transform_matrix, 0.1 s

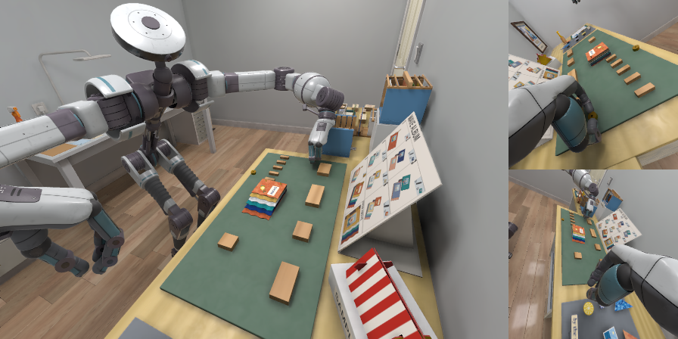R 697 -531 224, -1 0 -100, 34 94 -1, 4, tips 22 46 153, 29 71 155, 6 70 154. L 733 240 20, 0 0 -100, -24 97 0, 6, tips 24 -39 133, 27 -74 135, 9 -55 79. Camera 1048 -542 506, -54 65 -53, 80 60 -7
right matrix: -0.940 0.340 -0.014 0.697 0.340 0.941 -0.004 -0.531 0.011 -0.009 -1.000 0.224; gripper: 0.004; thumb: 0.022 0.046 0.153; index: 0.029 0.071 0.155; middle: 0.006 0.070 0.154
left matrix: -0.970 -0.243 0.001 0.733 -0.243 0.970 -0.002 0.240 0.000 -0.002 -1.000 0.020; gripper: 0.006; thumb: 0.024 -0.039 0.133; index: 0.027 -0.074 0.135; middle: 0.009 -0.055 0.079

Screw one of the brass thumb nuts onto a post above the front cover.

right matrix: -0.940 0.340 -0.014 0.697 0.340 0.941 -0.004 -0.532 0.011 -0.009 -1.000 0.224; thumb: 0.021 0.046 0.153; index: 0.029 0.070 0.155
left matrix: -0.970 -0.243 0.001 0.733 -0.243 0.970 -0.002 0.240 -0.001 -0.002 -1.000 0.039; gripper: 0.000; thumb: 0.025 -0.045 0.131; index: 0.028 -0.069 0.133
